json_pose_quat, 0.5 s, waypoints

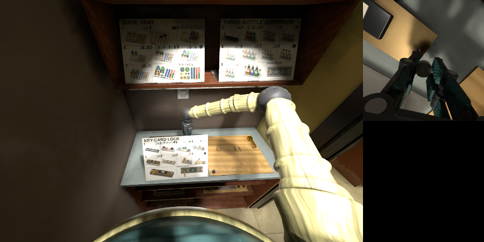R 811 -83 95, 1 0 -100, 33 -94 0, 23. Base. Camera 135 -4 842, 76 -3 -65, -5 -100 0
{"arm": {"position": [0.811, -0.083, 0.095], "rotation": [0.001, 0.985, 0.170, 0.002], "gripper": 0.023}, "base": [0.000, 0.000, 0.000]}

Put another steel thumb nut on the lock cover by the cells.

{"arm": {"position": [0.810, -0.073, 0.081], "rotation": [0.001, 0.976, 0.217, 0.002], "gripper": 0.015}}
